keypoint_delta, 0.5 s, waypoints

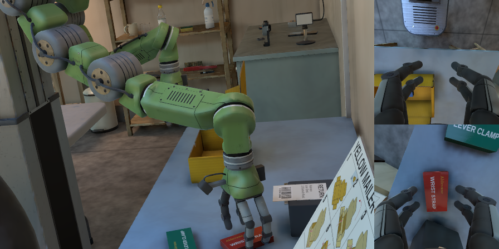R 48 563 988, -1 100 0, -37 -1 93, 76, tips 18 -46 147, 18 46 147, -18 46 147, -18 -45 146. L -96 482 1581, 0 100 0, 17 0 98, 57, tips 18 36 146, 18 -36 146, -18 -36 146, -18 36 146. Base. Camera 594, -4 30 95, 99 13 0

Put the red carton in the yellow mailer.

R498516500504500496500501504t500501500i500501500m500501500r500500500 L500500500500500505499500496i500500500r500500500 B500500500
